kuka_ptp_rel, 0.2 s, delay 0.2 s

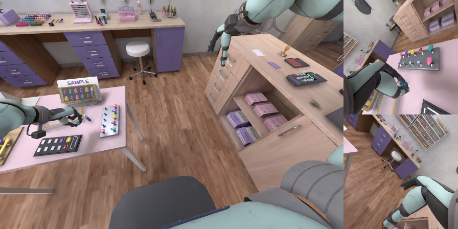R joints 127 90 -99 117 -114 79 -147, 500 -267 322, 0 0 -100, 100 0 0, 81, tips 13 -10 103, 18 89 104, 3 90 105. L joints 27 68 -17 109 95 -72 13, 492 312 77, 0 1 -100, -79 62 1, 3, tips 13 -28 104, 14 -50 105, 6 -37 57. Torso joints 216. Base. Camera 151 -18 527, 55 -16 -82, -23 -97 4

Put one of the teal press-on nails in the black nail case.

R: PTP_REL {A1 0.09, A2 0.02, A3 0.03, A4 -0.04, A5 0.04, A6 0.08, A7 -0.09}
L: PTP_REL {A1 -1.27, A2 1.06, A3 2.02, A4 -5.51, A5 13.87, A6 -10.60, A7 -17.28}
L: GRIP(0.0)
